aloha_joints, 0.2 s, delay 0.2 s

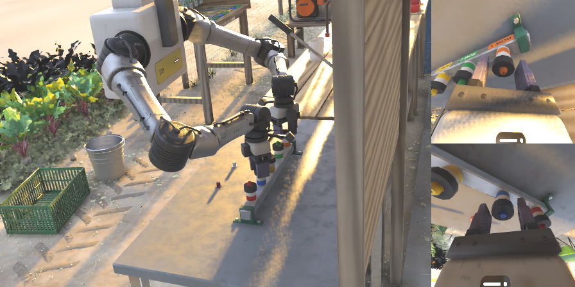R joints 56 42 -82 114 61 -86 -143, 421 -164 104, 0 0 -100, 57 -82 0, 51. L joints 58 35 -83 108 62 -87 35, 438 121 104, -1 0 -100, 62 79 0, 51. Torso joints 422. Camera 855 -1532 837, -35 85 -40, 94 33 -12
[1.009, 0.607, -1.454, 1.892, 1.077, -1.519, 0.607, 0.54, 0.972, 0.731, -1.434, 1.985, 1.056, -1.500, -2.504, 0.55, 0.422]

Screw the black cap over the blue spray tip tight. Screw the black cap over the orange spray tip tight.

[0.892, 0.589, -1.309, 1.895, 1.001, -1.612, 1.485, 0.54, 1.004, 0.735, -1.477, 1.985, 1.067, -1.473, -2.776, 0.28, 0.423]
